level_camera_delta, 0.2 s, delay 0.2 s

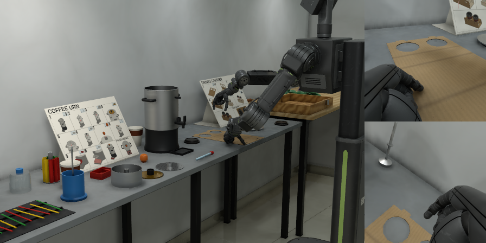R 201 489 2727, -15 97 -20, -87 -3 49, 35, tips 13 7 105, 12 72 106, 5 37 62, -8 34 56, -18 33 50. L 274 630 2565, 45 74 49, 72 2 -69, 59, tips 11 11 103, 11 -85 105, 5 -36 63, -8 -34 56, -18 -33 50. Base. Camera 641, 0 20 98, 100 0 0

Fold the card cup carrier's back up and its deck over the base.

R500500500500500500501t500500500i500500500m500499500r499500500l500500500 L517504487499500498499t500498500i502495498m500500500r500500500l500500500 B500500500
